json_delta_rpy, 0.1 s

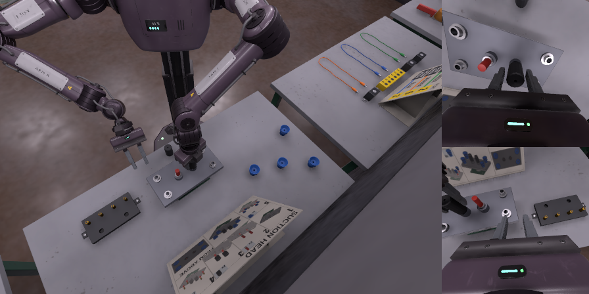R 475 -148 158, 69 28 -67, 37 -93 0, 32. L 478 39 135, 0 0 -100, -67 74 0, 45. Base. Camera 843 54 923, -47 12 -88, 13 99 6

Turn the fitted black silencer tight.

{"left": {"rotation": {"roll": 0.0, "pitch": 0.1, "yaw": 11.2}}}
